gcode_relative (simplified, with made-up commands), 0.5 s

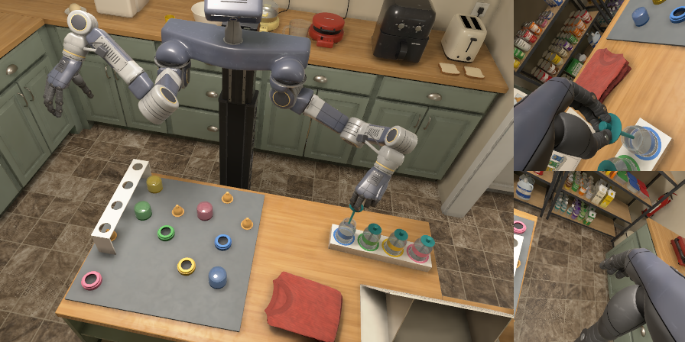R 400 -413 405, 0 0 -100, 91 -42 0, 96, tips 15 -12 123, 21 106 124, 4 106 125, -13 107 122, -28 104 102. L 448 499 226, 0 1 -100, -86 51 0, 4, tips 16 -36 124, 24 -57 125, 6 -53 125, -10 -42 56, -22 -42 51. Base. Camera 1206 244 1113, -68 -7 -73, -17 98 7

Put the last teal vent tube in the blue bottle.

T2 G91 G1 X0.6 Y0.0 Z-65.4 A0.8 B0.0 C0.0 S0.0
